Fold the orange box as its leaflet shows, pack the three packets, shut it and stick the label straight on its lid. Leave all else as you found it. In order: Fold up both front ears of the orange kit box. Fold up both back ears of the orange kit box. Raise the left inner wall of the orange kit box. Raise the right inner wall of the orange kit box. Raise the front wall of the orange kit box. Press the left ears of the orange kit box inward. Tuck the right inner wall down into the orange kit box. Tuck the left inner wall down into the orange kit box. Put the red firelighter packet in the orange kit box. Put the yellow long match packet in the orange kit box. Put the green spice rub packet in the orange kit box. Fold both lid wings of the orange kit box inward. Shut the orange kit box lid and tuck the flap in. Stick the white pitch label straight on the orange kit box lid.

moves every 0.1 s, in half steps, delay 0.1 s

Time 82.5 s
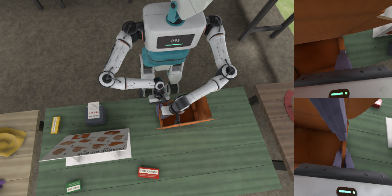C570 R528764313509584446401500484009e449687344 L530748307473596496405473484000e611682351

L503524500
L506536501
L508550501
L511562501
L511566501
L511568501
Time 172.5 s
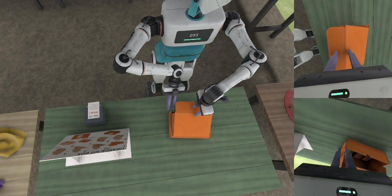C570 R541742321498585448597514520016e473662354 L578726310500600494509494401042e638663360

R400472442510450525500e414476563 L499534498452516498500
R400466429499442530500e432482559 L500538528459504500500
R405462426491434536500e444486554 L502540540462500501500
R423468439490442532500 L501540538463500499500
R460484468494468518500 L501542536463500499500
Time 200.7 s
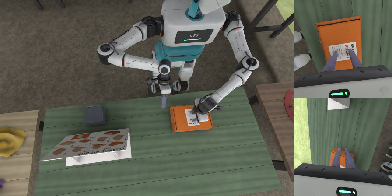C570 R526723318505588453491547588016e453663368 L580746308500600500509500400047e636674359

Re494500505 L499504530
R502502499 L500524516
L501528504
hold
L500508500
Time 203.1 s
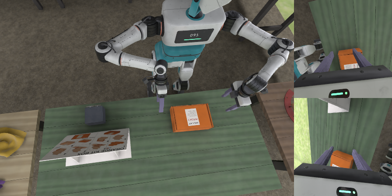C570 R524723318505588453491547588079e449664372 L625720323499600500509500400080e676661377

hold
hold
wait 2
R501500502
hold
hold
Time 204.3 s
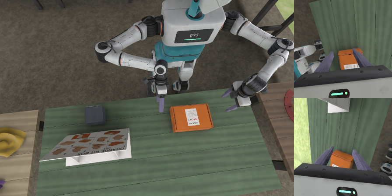C570 R524723318505588453491547588079e449664372 L624720323500600500509500400080e676661377

hold
hold
hold
hold
hold
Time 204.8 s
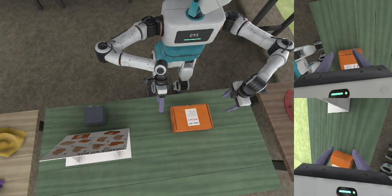C570 R524723318505588453491547588079e449664372 L624720323500600500509500400080e676661377

done
